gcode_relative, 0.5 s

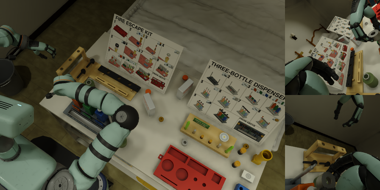R 429 79 220, 0 -1 -100, 71 71 -1, 24, tips 14 20 104, 21 57 105, 6 56 104. L 491 252 265, 14 -16 -98, -63 75 -21, 27, tips 12 -20 104, 20 -58 105, 5 -59 105. Base. Camera 159 -490 1192, 38 24 -89, 54 -84 0

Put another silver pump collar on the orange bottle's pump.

T1 G91 G1 X1.7 Y-4.6 Z-0.2 A2.0 B0.6 C0.1 S9.3
T1 M100 (thumb) -1.3 -0.1 0.1
T2 G91 G1 X0.0 Y0.0 Z0.0 A0.0 B0.0 C0.0 S26.8
